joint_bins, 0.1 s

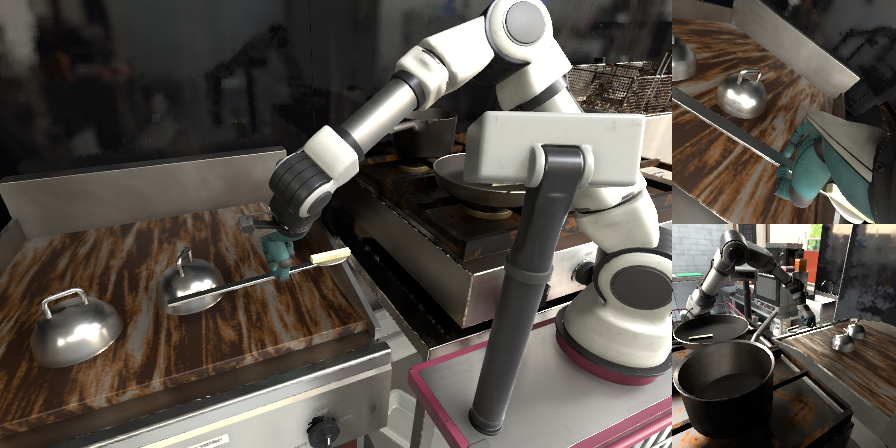R joints -33 36 51 103 -71 63 113, 556 436 94, -7 3 -100, 99 8 -7, 6, tips 18 32 107, 18 60 108, 6 45 63, -10 43 56. Camera -6 533 497, 83 -32 -46, -36 -93 -1

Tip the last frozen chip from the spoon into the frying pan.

133 122 131 128 134 127 122 0 128 128 128 128 128 128 128 128 128 128 128 128
